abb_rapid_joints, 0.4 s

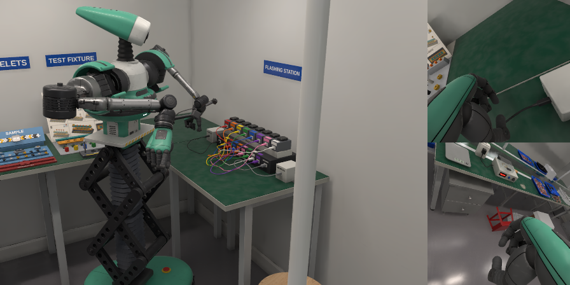R joints 115 78 -117 130 -120 105 -56, 375 -364 250, 0 0 -100, 26 -97 0, 8, tips 17 30 106, 18 64 108, 6 43 74, -10 40 66, -21 39 60. L joints 74 122 -117 122 -126 81 -15, 63 575 78, 6 8 -99, 87 -50 1, 11, tips 17 -29 107, 18 -65 108, 6 -44 74, -10 -40 66, -22 -40 59. Torso joints 343. Base. Camera 964 -1440 763, -35 88 -32, 93 37 0
T_ROB_R: MoveAbsJ [114.6,77.8,-117.5,130.1,-120.2,104.9,-55.9], vmax, fine, tool0;
T_ROB_R: g_MoveTo 8.4;
T_ROB_R: Set_thumb [17.3,30.2,106.3];
T_ROB_R: Set_index [17.6,64.2,107.8];
T_ROB_R: Set_middle [6.5,43.2,73.8];
T_ROB_R: Set_ring [-10.3,40.2,65.8];
T_ROB_R: Set_little [-21.2,38.9,59.7];
T_ROB_L: MoveAbsJ [73.8,122.0,-117.3,122.0,-126.2,80.9,-15.2], vmax, fine, tool0;
T_ROB_L: g_MoveTo 10.5;
T_ROB_L: Set_thumb [17.1,-28.9,106.6];
T_ROB_L: Set_index [17.6,-65.0,108.2];
T_ROB_L: Set_middle [6.3,-43.9,74.4];
T_ROB_L: Set_ring [-9.8,-40.4,65.6];
T_ROB_L: Set_little [-21.7,-39.6,59.3];
Set_torso [342.8];
Set_base [0.0,0.0,0.0];

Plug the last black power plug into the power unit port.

T_ROB_R: MoveAbsJ [114.5,77.7,-117.5,130.0,-120.2,104.8,-55.8], vmax, fine, tool0;
T_ROB_R: g_MoveTo 8.7;
T_ROB_R: Set_index [17.5,64.1,108.1];
T_ROB_R: Set_middle [6.4,43.1,73.1];
T_ROB_R: Set_ring [-10.3,40.3,65.7];
T_ROB_R: Set_little [-20.8,38.9,59.8];
T_ROB_L: MoveAbsJ [72.1,135.6,-111.2,135.4,-117.7,90.4,-14.4], vmax, fine, tool0;
T_ROB_L: g_MoveTo 10.6;
T_ROB_L: Set_thumb [17.7,-28.4,106.7];
T_ROB_L: Set_index [17.6,-65.4,107.8];
T_ROB_L: Set_middle [6.3,-44.0,74.6];
T_ROB_L: Set_ring [-9.9,-40.4,65.5];
T_ROB_L: Set_little [-21.5,-39.7,58.6];
Set_base [0.1,0.2,0.0];
